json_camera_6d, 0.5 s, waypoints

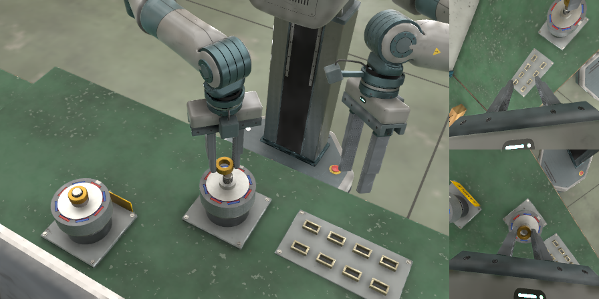R -1 27 1000, 0 65 76, 98 -16 15, 37. L 237 47 900, -9 86 50, -27 -51 82, 60. Camera 936, 0 -66 -75
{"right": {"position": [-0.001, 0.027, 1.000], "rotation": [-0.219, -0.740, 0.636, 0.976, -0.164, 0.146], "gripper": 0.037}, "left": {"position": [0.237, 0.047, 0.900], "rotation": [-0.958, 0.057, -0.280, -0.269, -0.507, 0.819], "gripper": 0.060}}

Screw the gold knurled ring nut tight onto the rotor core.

{"right": {"position": [0.008, 0.037, 1.003], "rotation": [-0.225, -0.735, 0.640, 0.974, -0.167, 0.150], "gripper": 0.027}, "left": {"position": [0.236, 0.046, 0.900], "rotation": [-0.959, 0.058, -0.279, -0.269, -0.506, 0.820], "gripper": 0.060}}
